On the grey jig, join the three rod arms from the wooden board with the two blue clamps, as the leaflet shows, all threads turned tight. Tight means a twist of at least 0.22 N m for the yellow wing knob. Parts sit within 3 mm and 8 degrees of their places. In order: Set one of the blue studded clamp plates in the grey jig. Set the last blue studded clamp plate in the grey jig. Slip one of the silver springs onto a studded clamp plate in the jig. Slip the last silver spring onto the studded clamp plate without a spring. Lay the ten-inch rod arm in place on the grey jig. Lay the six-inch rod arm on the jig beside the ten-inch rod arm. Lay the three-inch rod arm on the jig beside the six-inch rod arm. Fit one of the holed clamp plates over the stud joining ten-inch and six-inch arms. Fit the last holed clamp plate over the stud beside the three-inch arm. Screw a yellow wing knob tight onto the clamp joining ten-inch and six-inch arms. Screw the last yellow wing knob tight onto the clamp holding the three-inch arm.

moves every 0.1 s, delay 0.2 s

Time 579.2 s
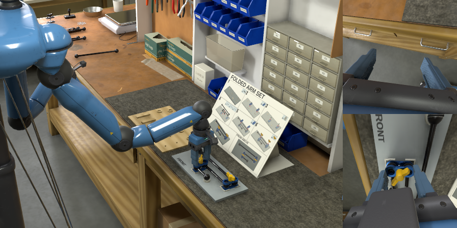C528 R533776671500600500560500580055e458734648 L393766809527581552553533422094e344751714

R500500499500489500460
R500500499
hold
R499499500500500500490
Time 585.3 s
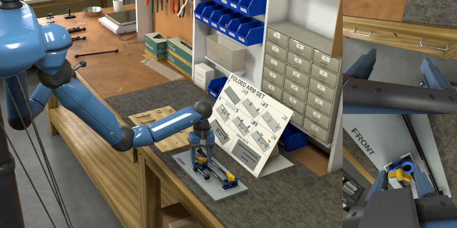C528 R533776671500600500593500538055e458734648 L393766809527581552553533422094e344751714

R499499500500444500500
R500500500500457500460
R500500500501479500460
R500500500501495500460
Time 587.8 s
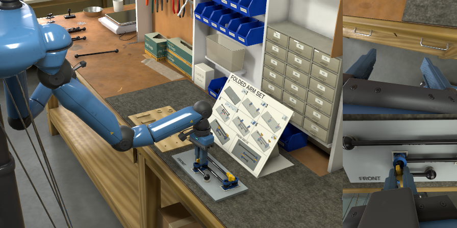C528 R533776671500600500555500417016e458734648 L393766809527581552553533422094e344751714

R500500499500539500500
R500499499500518500500
R500499499500505500500
hold
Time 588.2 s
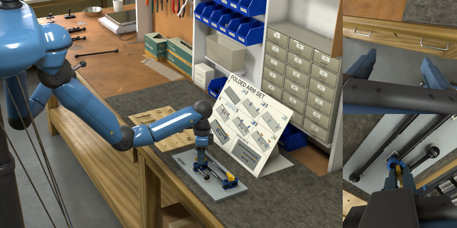C528 R533776671500600499490499401016e458734648 L393766809527581552553533422094e344751714

hold
R500500499500513500507
R500500499500526500500
R500500499500531500500
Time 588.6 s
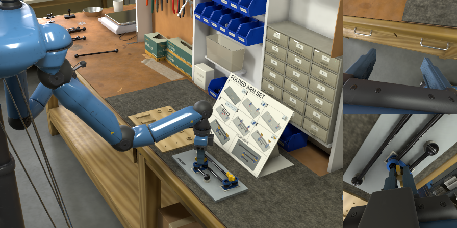C528 R533776671500600500483499401016e458734648 L393766809527581552553533422094e344751714

R500500499500532500500
R500500500500531500507
R499500500500531500500
R499500500500531500500
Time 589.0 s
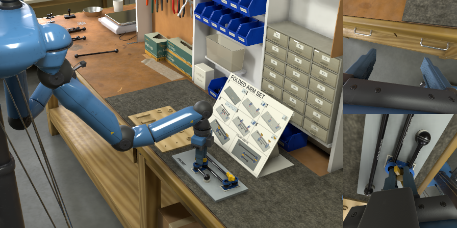C528 R533776671500600500445500416016e458734648 L393766809527581552553533422094e344751714

R499500500500531500500
R500500500500531500500
R500499500500532500500
R500500500500532500500
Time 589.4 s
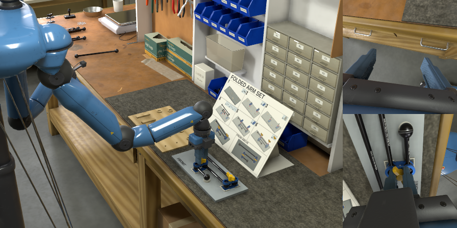C528 R533776671500600500411500455016e458734648 L393766809527581552553533422094e344751714

R499500500500529500500
R499500500500518500500
R500500500500507500500
hold
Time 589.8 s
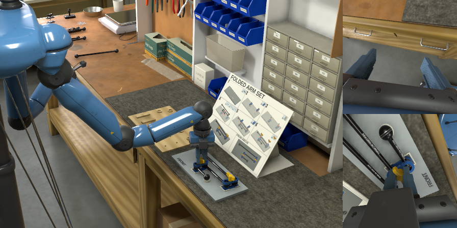C528 R533776671500600500400500496016e458734648 L393766809527581552553533422094e344751714

hold
hold
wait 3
R499500499500509500500
R499500499500516500500
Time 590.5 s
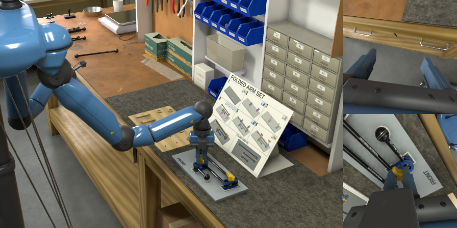C528 R533776671500600500400500498017e458734648 L393766809527581552553533422094e344751714

R500500499500512500507
R500500499500507500507
hold
R500500499500504500507
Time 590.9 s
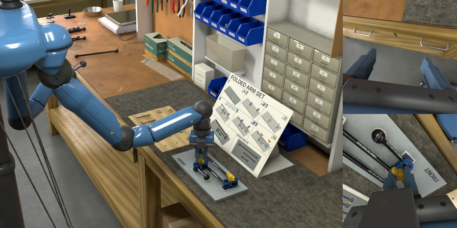C528 R533776671500600500400500509019e458734648 L393766809527581552553533422094e344751714

R500500499500503500507
hold
hold
R500500499500502500535
hold
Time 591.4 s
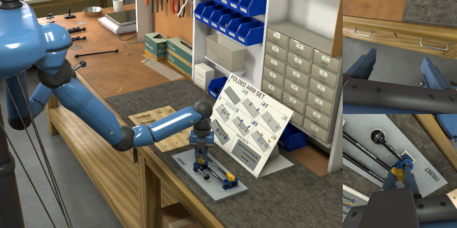C528 R533776671500600500401500511021e458734648 L393766809527581552553533422094e344751714

hold
R499500501
hold
hold
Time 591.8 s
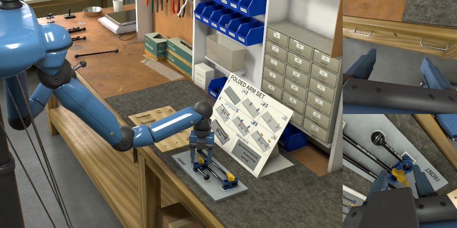C528 R533776671500600500401500513056e458734648 L393766809527581552553533422094e344751714

hold
hold
R500494500
R500488500501500500539
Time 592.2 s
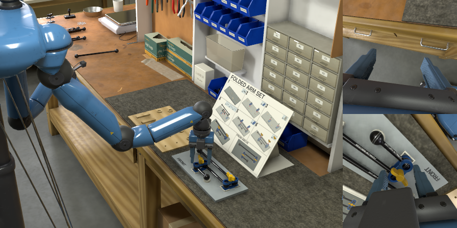C528 R533776671500600500401500513056e458734648 L393766809527581552553533422094e344751714

R500483500501500498500
R498480499501500496500
R495481498502500493500
R492483497504500489500
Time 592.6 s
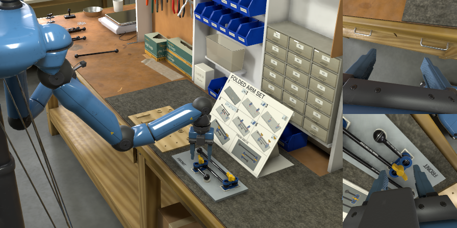C528 R532770671503600501401503513065e458735648 L393766809527581552553533422094e344751714

R487485496505500486500
R483487495505500484500
R480490494505500484500
R478491493505500484500
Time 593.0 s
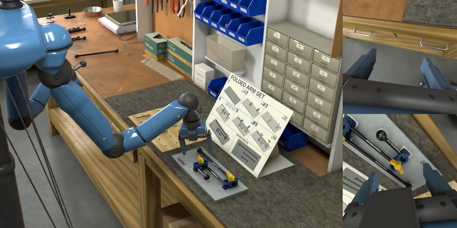C528 R527763670523597508403522514094e446742644 L393766809527581552553533422094e344751714

R477492493505500484500
R477494493505500484500
R479495493505500486500
R481495494504500488500
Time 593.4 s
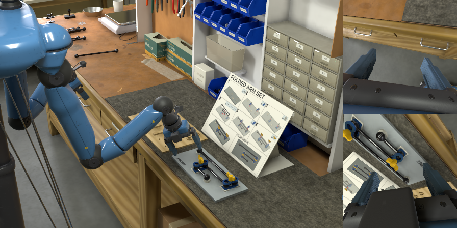C528 R517759667546587515412544517094e425749637 L393766809527581552553533422094e344751714

R487496496502500491500
R493498497501500495500
R497500499501500498500
hold
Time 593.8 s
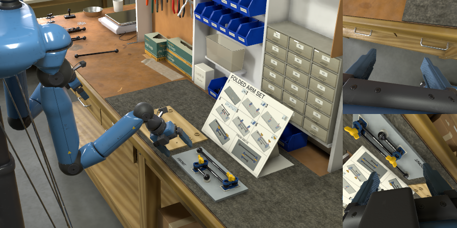C528 R511757664558579518419555518094e412751633 L393766809527581552553533422094e344751714

hold
hold
hold
hold
hold
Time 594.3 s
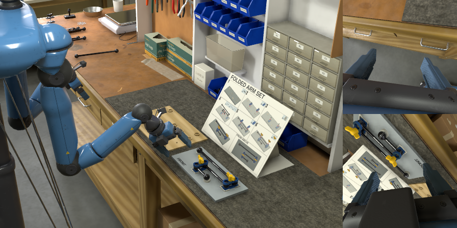C528 R511757664558579519419555519094e411751633 L393766809527581552553533422094e344751714

hold
hold
hold
hold
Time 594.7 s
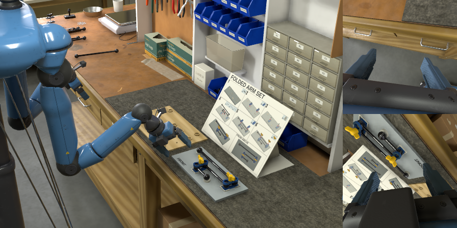C528 R511757664558579519419555519094e411751633 L393766809527581552553533422094e344751714

hold
hold
hold
hold
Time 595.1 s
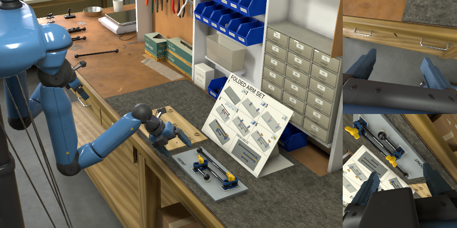C528 R511757664558579519419555519094e411751633 L393766809527581552553533422094e344751714

done
